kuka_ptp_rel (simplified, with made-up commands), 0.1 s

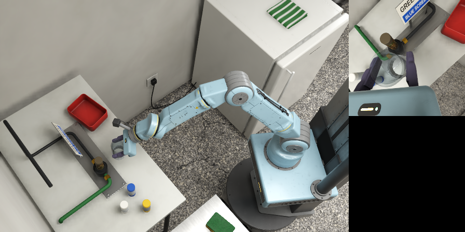R joints 16 40 21 88 96 -12 81, 778 -40 164, 79 -4 -61, -5 -100 0, 54. Torso joints 460. Base. Camera 707 643 1583, -11 -48 -87, -99 13 5

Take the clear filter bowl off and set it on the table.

PTP_REL {A1 1.20, A2 0.73, A3 2.05, A4 1.39, A5 -6.95, A6 -2.84, A7 8.12}
GRIP(44.4)
